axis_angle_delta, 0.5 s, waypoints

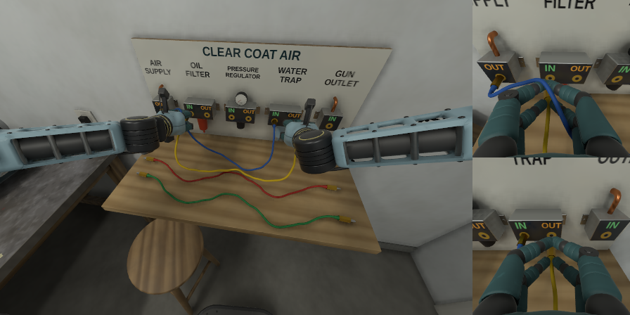R 589 -143 145, 91 -8 -40, -9 -100 0, 0, tips 19 -3 129, 19 6 130, -19 9 131, -19 -9 131. L 620 213 146, 92 -8 -39, -9 -100 1, 0, tips 18 -2 128, 19 -11 129, -19 -14 131, -19 5 131. Base. Head 4 45. Camera 135 8 460, 70 5 -71, 7 -100 0

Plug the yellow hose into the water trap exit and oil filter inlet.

right position: 0.0 0.0 0.0; rotation: 0.06 0.03 -1.00 0.5; gripper: 2.3; thumb: 0.0 -1.7 0.2; index: 0.0 1.3 0.1; middle: 0.0 -4.8 -5.0; ring: 0.0 4.8 -4.9
left position: 0.1 -0.2 0.0; rotation: 0.96 0.08 -0.26 0.4; gripper: 0.0; thumb: 0.0 -3.0 -2.6; index: 0.0 4.5 -4.3; middle: 0.0 4.9 -4.6; ring: 0.0 -4.6 -5.2
base: 0.0 0.0 0.0
